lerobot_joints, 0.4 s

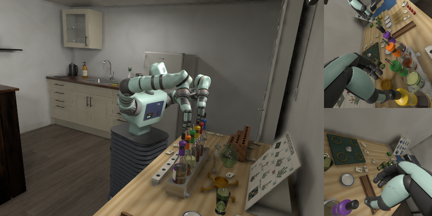R joints 132 68 -105 65 -126 102 -147, 637 -385 1160, 0 -1 -100, 70 -71 1, 31, tips 13 17 104, 18 61 105, 3 61 105. L joints 118 13 -51 46 109 -94 36, 572 -155 1129, -1 1 -100, -62 78 2, 35, tips 12 -15 104, 18 -62 105, 3 -62 106. Torso joints 179. Base. Camera 1090 -1103 1448, -61 75 -25, 76 64 6
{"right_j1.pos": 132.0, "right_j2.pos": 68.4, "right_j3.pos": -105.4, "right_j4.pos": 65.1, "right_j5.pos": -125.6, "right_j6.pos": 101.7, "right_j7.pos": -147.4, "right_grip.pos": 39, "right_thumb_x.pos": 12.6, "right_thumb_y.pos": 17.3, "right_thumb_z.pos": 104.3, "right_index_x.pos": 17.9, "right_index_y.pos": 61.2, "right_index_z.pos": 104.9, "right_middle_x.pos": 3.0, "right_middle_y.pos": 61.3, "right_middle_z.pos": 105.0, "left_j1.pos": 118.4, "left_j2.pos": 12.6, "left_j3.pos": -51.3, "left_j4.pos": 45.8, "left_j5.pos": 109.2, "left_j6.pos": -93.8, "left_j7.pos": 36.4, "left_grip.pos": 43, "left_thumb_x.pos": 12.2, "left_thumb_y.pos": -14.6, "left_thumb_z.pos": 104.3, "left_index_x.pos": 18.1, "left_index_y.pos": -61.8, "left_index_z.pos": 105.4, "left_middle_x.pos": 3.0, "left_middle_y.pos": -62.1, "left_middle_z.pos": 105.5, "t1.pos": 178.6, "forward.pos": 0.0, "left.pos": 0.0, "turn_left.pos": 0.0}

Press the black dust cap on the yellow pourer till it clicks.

{"right_j1.pos": 132.6, "right_j2.pos": 68.8, "right_j3.pos": -105.5, "right_j4.pos": 65.8, "right_j5.pos": -125.8, "right_j6.pos": 102.1, "right_j7.pos": -147.4, "right_grip.pos": 40, "right_thumb_x.pos": 12.7, "right_thumb_y.pos": 17.2, "right_thumb_z.pos": 104.3, "right_index_x.pos": 17.8, "right_index_y.pos": 60.9, "right_index_z.pos": 104.9, "right_middle_x.pos": 3.0, "right_middle_y.pos": 61.4, "right_middle_z.pos": 104.9, "left_j1.pos": 118.9, "left_j2.pos": 13.8, "left_j3.pos": -50.7, "left_j4.pos": 47.9, "left_j5.pos": 109.0, "left_j6.pos": -93.9, "left_j7.pos": 37.7, "left_grip.pos": 36, "left_thumb_x.pos": 13.3, "left_thumb_y.pos": -20.0, "left_thumb_z.pos": 105.1, "left_index_x.pos": 18.0, "left_index_y.pos": -61.9, "left_index_z.pos": 105.4, "left_middle_x.pos": 3.0, "left_middle_y.pos": -62.2, "left_middle_z.pos": 105.5, "t1.pos": 177.7, "forward.pos": 0.2, "left.pos": -0.1, "turn_left.pos": 0.0}
